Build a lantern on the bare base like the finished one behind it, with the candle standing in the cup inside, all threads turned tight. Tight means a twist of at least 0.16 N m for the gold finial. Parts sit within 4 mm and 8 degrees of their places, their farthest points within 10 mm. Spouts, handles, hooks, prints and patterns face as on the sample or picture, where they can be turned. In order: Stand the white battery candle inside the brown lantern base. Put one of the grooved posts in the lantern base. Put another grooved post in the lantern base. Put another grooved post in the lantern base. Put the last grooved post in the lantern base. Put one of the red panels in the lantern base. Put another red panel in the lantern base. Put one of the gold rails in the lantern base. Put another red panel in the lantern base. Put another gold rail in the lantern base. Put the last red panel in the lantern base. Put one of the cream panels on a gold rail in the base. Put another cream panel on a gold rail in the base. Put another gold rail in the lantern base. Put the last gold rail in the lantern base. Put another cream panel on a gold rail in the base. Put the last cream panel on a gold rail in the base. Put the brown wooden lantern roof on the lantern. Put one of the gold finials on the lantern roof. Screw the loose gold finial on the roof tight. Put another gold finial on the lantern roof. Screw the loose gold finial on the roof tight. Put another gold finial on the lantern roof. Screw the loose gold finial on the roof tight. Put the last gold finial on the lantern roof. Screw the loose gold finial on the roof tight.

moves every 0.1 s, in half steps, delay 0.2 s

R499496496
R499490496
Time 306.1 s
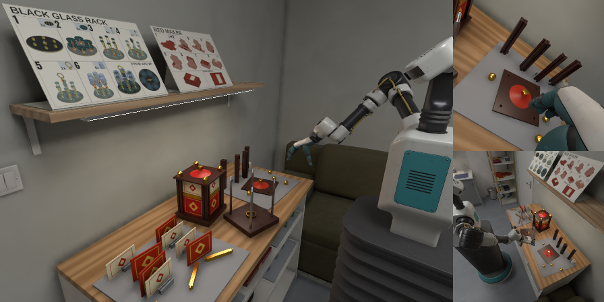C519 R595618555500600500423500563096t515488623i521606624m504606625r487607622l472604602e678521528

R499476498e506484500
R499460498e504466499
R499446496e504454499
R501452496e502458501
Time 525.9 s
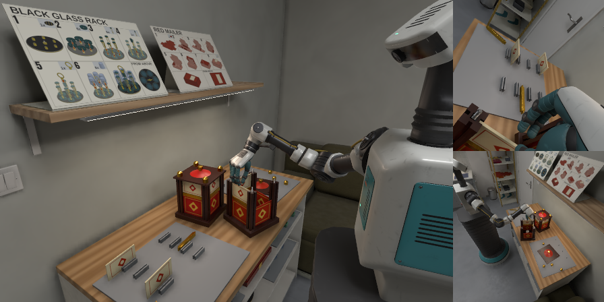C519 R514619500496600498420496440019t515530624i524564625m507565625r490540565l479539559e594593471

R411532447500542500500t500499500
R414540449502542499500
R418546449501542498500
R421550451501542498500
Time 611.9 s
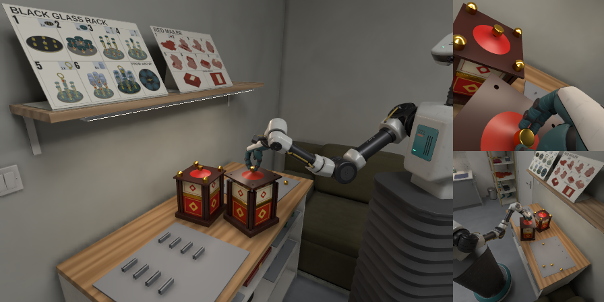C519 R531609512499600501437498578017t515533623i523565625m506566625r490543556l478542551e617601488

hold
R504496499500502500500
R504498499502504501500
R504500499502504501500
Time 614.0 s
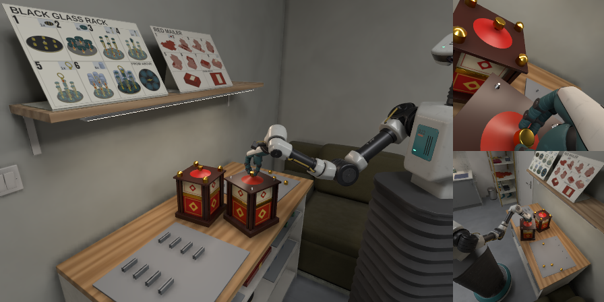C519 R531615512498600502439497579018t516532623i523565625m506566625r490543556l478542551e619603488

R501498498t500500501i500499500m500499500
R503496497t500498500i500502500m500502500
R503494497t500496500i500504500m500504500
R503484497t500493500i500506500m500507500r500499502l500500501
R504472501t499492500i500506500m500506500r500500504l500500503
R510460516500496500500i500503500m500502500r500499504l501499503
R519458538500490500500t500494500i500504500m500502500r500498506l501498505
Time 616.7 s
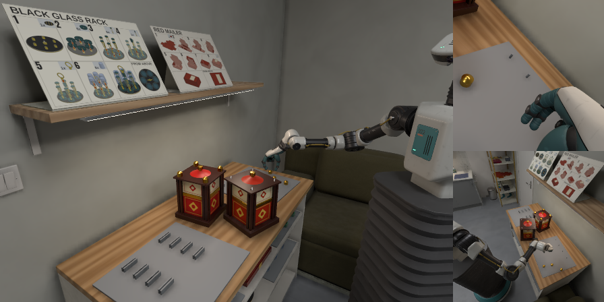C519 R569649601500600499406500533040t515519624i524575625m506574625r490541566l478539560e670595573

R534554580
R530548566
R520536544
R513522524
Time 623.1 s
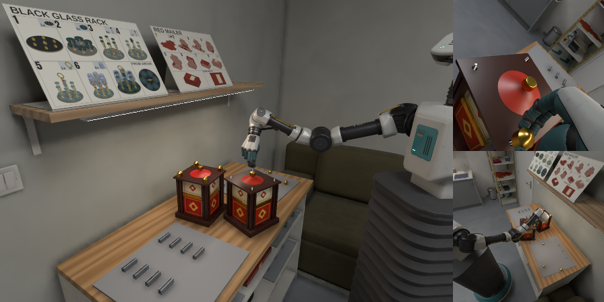C519 R533616537499600498466498406020t515529624i524564626m506564625r490541560l479540555e611582533

Ri500499500l500500502
Rt501504499m500499500r500499502
R501498496502500499500t501508498i499496499m500497499
R500500494504500499500t502512497i499493498m500495498r500500498l501500498
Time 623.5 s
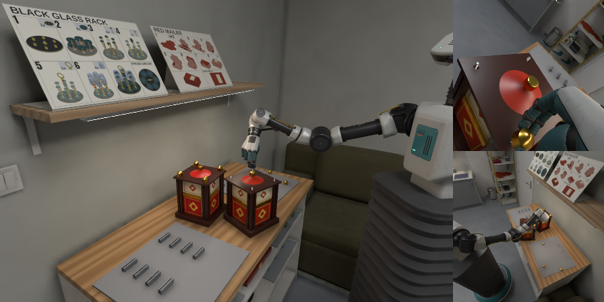C519 R533616537499600498467498406021t515528624i524565626m506565625r490541562l478540557e611582533

R500504494t501512497i499492498m500495498
R503504495t501513497i499492498m500495498r500500497
R503506497t501511497r500500497l500501498
R503504497l500501498
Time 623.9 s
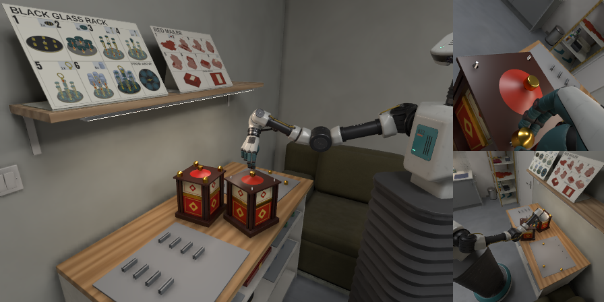C519 R533617537500600500467500406018t515531624i524564626m507563625r490541561l479540555e610582532

R504504499r500501497l500501498
Rt502513496l500501498
Rt502514496i498491497m499494498
Rt502516495i498490497r499501499l500501498
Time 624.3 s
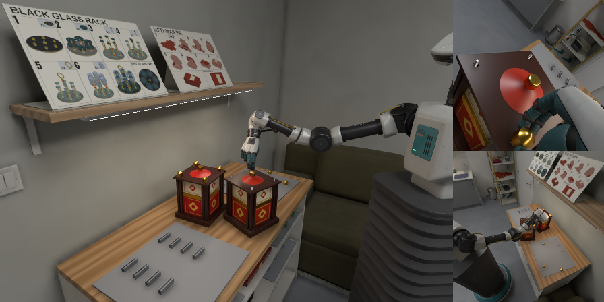C519 R533618537499600500467500406017t515531624i524564626m507563625r490541558l479541553e610582532

Rl500500499
R505500497
R505496497r500501499
R503494497
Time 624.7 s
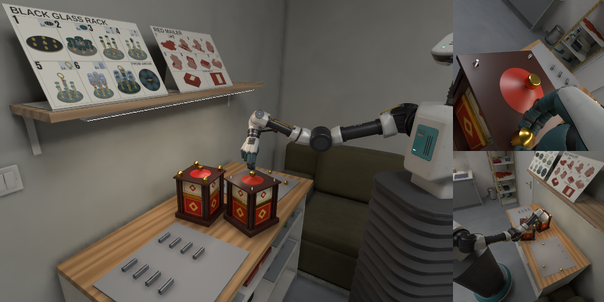C519 R533618537499600500467500406017t515531624i523564625m506563625r490542557l478542551e610582532

R504490499
R503488497t502510497i499492498m500497499
hold
hold
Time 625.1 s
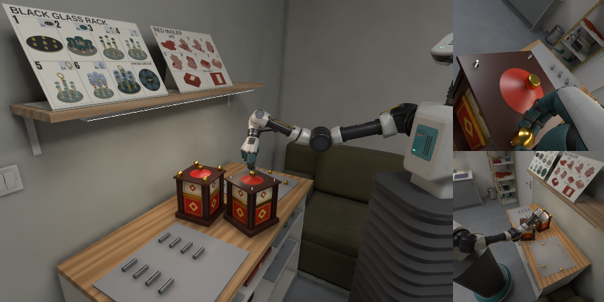C519 R533617537500600500467500406017t515531624i523564626m506563625r490543556l478542551e610582532

Rt501511497
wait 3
R506496498
hold
hold
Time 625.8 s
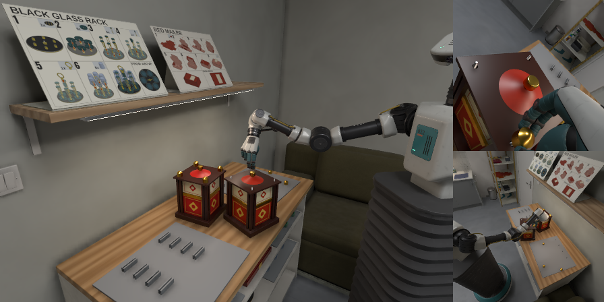C519 R533617537500600500467500406018t515531624i523564626m506563625r490543556l478542551e610582532

hold
R504498501495500503500
R503500503491500505500
R503504503493500504500
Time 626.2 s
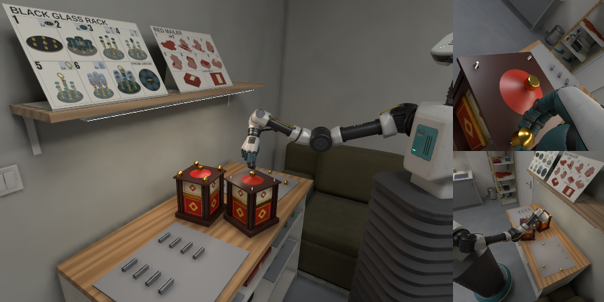C519 R533617537499600499467498406018t515531624i523564626m506563625r490543556l478542551e611582533

R504504499
R505506497
R503504497
R503504497
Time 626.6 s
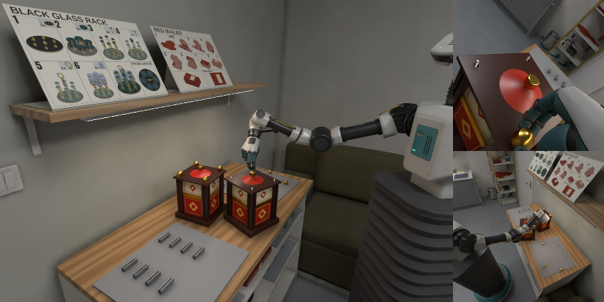C519 R533618537497600495467495406018t515531624i523564626m506563625r490543556l478542551e612583534

hold
hold
hold
R503498497
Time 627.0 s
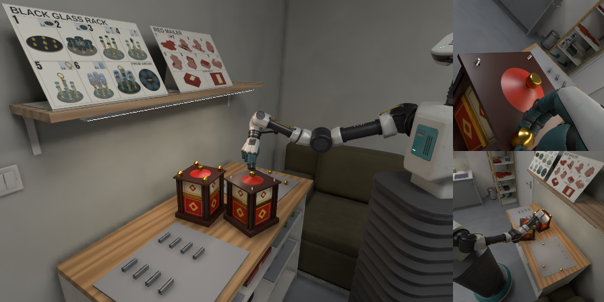C519 R533619537497600495467495406018t515531624i523564626m506563625r490543556l478542551e612583534

R503502497
R503504497t500511497i499491497m500498500
R504502499t500508498i499493498
R502502499t500503500i500498500m500499500
Rt500499500i500501500m500501500
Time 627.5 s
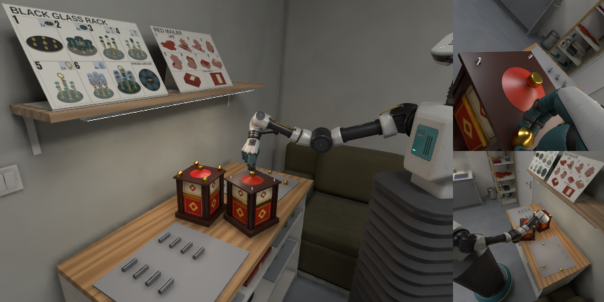C519 R533620537497600495467495406017t515531624i524564626m506563625r490543556l478542551e612584534

Rt500497500i500503500m500503500
R503500497t500495500i499504500m500505500
hold
hold
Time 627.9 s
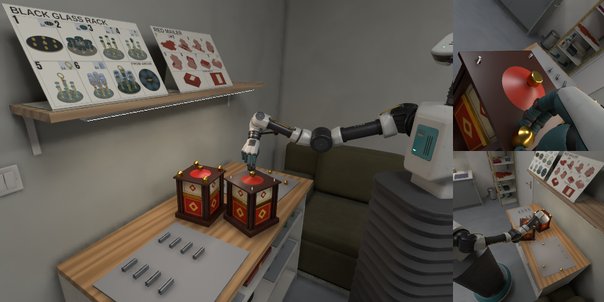C519 R533621538497600495467495406022t515529624i524567626m506565625r490543556l478542551e612583534

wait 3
Rt501499500
R505496497502500499500
R505496497505500497500
R507496496507500496500i500501500r500499501l500499501
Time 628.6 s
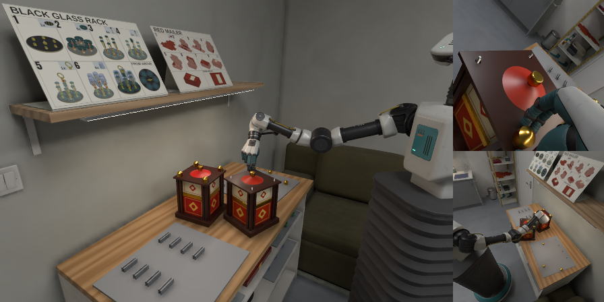C519 R533621537497600496467495406028t515526624i523569626m506568625r490543556l478542551e612584534

R505494495507500496500r500499502
R505496497t499500500m500501500r500500504l501499504
Ri501500499r500499503l501499503
Rt499499500r500499506l501499505
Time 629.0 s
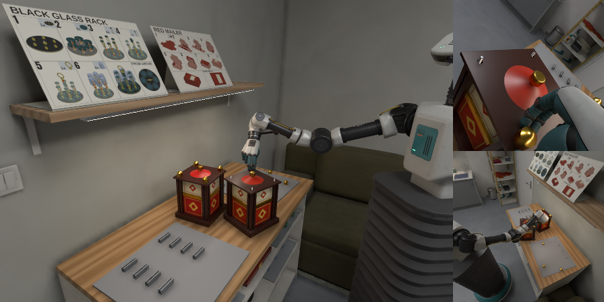C519 R534621537500600500467500406029t516525624i523570626m506568625r490542557l478541552e611583532

Rt500504500i501494500m500495500r500498507l501499506
Ri500490500r500499505
Rt500504500i500495500m500495500l500500502
Rt500504500i499499500m501500500
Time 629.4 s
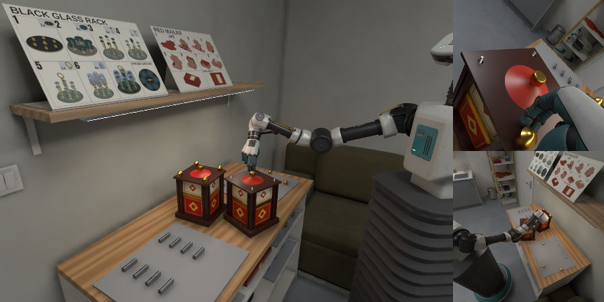C519 R534621537500600500467500406025t515527624i524567626m506566625r490540565l479539559e611584533

Rt500499500i499497499m500499500
Rt500506499i499494499m500497499r500500499l500500499
Rt501512496i499491497m500493497r500500497l500500497
Rt501516495i499489497m500492497l501500497
Rr500500497
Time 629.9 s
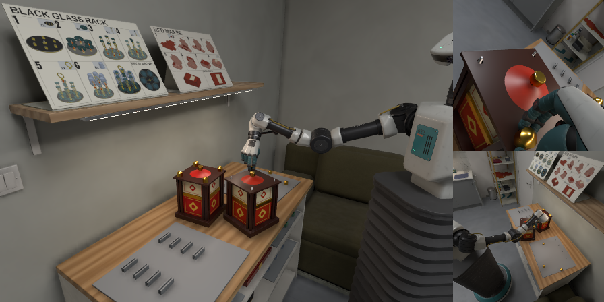C519 R534621537500600500467500406019t515530624i524564626m506564625r490540565l478539558e611584533

Rt501512497r500500497l501501498
Rt501510498i498491498m500495499l501500498
Rt501511497m500494498r500500497l500500498
Rt502513496i498490497l500500498
Rt502515496m499493497r500501497l500500498
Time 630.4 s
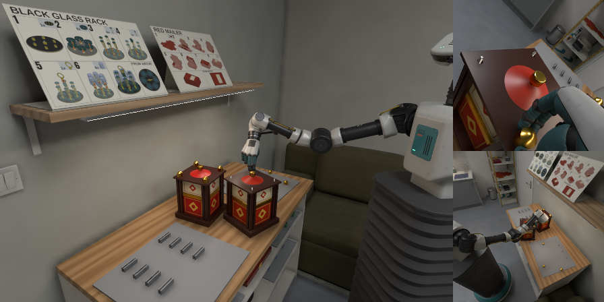C519 R534621537500600500467500406018t515530624i524563626m507563625r490540561l479540555e611584533

R504496499500508500500l500501498
R504496499500518500500t502514496l500501498
R504496499501538502500r500501499
R504496499502562501500
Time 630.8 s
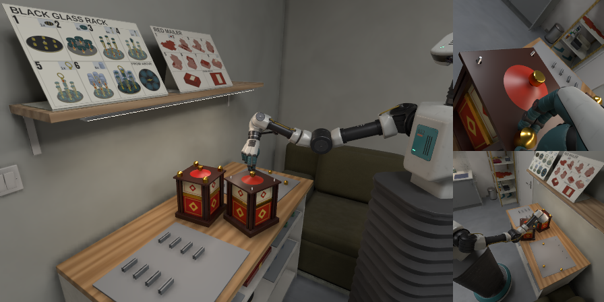C519 R534621537500600500460500409017t515530624i524563626m506563625r490541558l479541552e613586533

R504496499502586499500
R504496499500602500500t502513496r499501499l500501499
R503496497500612500500
R503496497500614500500m500494498r499501499
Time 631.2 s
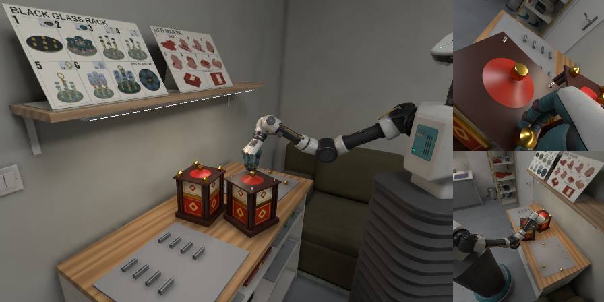C519 R534621537501600500421501439017t515531624i524563626m506563625r490542557l478541551e623600535

R501496498501614502500r500501499
R502496499502614501500
R502496499502612499500
R502496499502612499500t502510497i498491497m500495498
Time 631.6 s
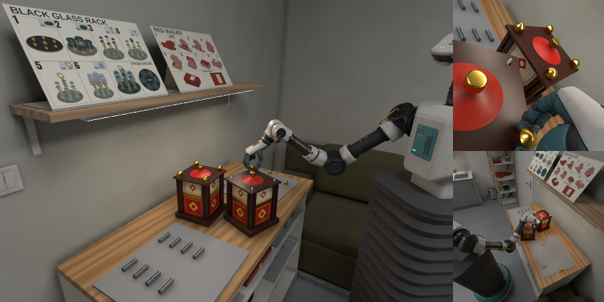C519 R534621537500600499401500513017t515530624i524563626m506563625r490543556l478542551e627610523

R502496499502614499500t502508498i498492498m500497499
R502496501502614499500t502510498
R504496501502614499500t502510497
R504496501502614499500i499493498
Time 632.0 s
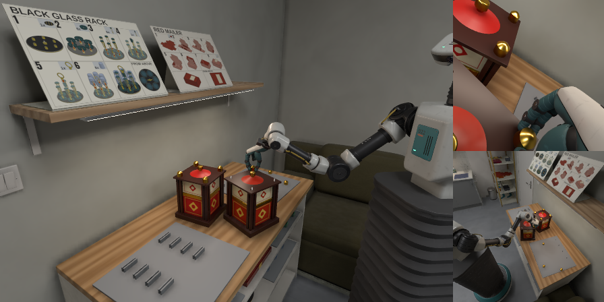C519 R534621537500600499437501578018t515529624i524562626m506562625r490543556l478542550e621607508

R504496499502608499500
R504496499502600499500
R504496499502582499500t501505499i499497499m500499500
R504494501502556499500t501500500i500501500m500501500
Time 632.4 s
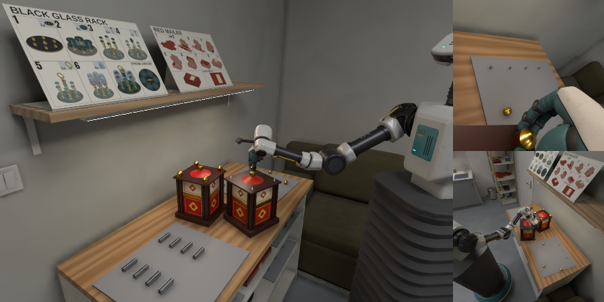C519 R534621537500600500506501600018t516529624i524562626m506562625r490543556l478542550e610592501

Rt500498500i500503500m500502500
R504496499500496500500t500497500i500505500m500504500
R503498497498466501500t501497500m500505500
R503498495498440501500i500503500
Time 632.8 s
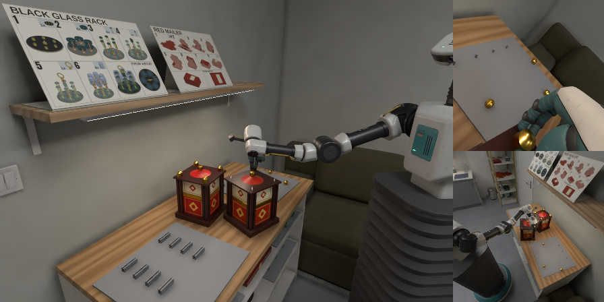C519 R534620537500600500528500596024t515525624i524565626m506564625r490543556l478542550e606584501

R503496497500418500500t500501500i500503500r500499502l500499501
R501496498500400500500m500501500r500498506l501498505
R504496499500390500500t499501500i500501500m500501500r500498506l500499504
R504496499501386502500r500498504l501498504
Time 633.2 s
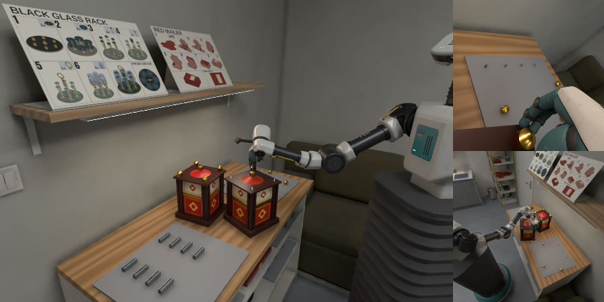C519 R534621537501600499478501597029t516525624i524569626m506568625r490541558l478541552e614600503

R504496499501388502500r500500504l500499504
R501496498500386500500l501499504
R501496498500386500500r500501503
R501496498500386500500r500500502
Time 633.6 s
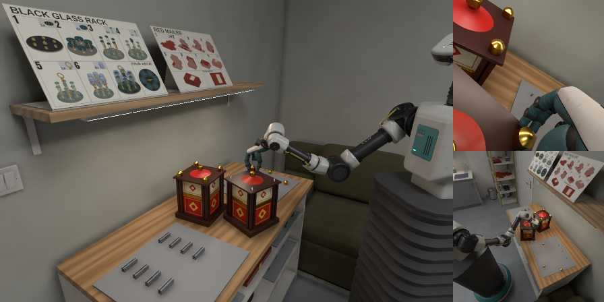C519 R534621537501600500416500554029t515525624i524569626m506569625r490540564l478539558e624610513

R501496498498386501500l500500501
R501496498498386501500
R504496499498386501500
R504496499498388499500
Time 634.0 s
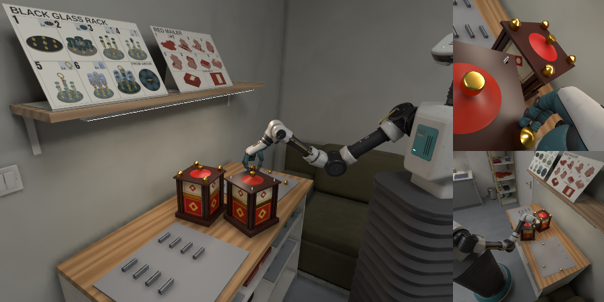C519 R534621537500600501402501479029t515525624i524569626m506569625r490540566l479539559e627607530

R501494498498392499500t500505500i500493500m500495500
R501494498498402501500
R503494497498418501500t500505500i500493499m500495500
R505496497498440501500t500504500i500498499m500501500
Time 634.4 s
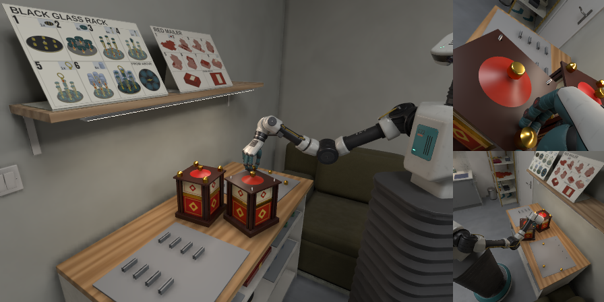C519 R534621537500600500441500419022t515528624i524565626m506565625r490540566l479539560e618594535

R504494499500468500500t500503499i499496499m500499499
R504496499500498500500t500509497i499495499m500496498r500500498l500501498
R504496499500528500500t500512496i499493498m500494498r500500497l501500497
R504496499502558499500r500500497l501501497
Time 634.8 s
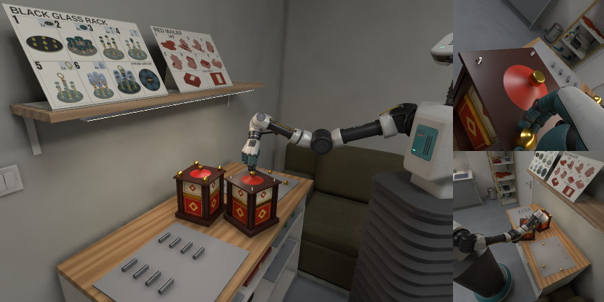C519 R534621537500600500464500407019t516529624i524563626m506564625r490540566l479539559e612585533

R502496499502582499500t500512497i499493498r500500497l501501497
R502496499502600501500t501512497m500494498r500500497
R502496499501610502500t501513496m500493498r500500497l500500498
R502496499501614502500i498492498r500500497l500500498
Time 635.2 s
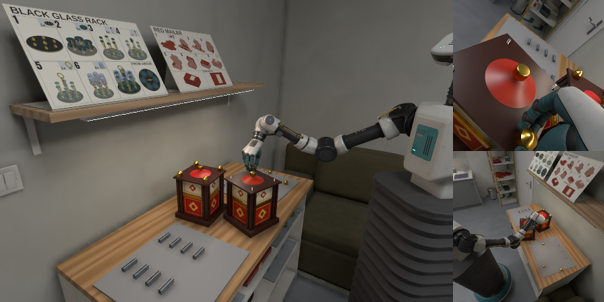C519 R534621537501600500424501435017t515531624i524562625m506564625r490540561l479540555e622599535

R502496499500614500500l500500498
R502496499500614500500r500501497l500501498
R502496499502614499500
R502496501502614499500
